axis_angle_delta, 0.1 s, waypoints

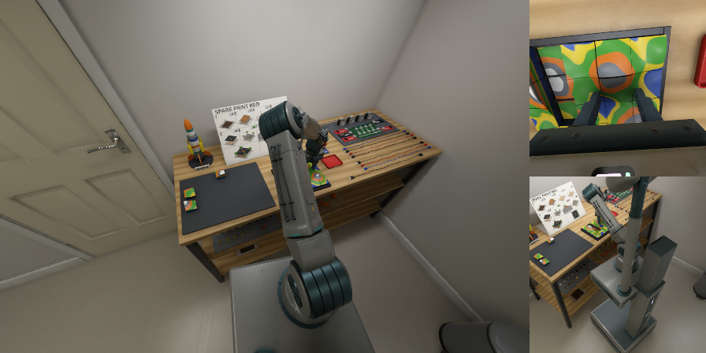R 580 -208 44, -1 0 -100, 15 -99 0, 53. Base. Camera 0 135 715, 64 -13 -75, -19 -98 0

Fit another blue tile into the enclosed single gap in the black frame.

position: 0.0 0.0 0.0; rotation: -0.79 0.16 0.59 0.6; gripper: 5.2
base: 0.0 0.0 0.0
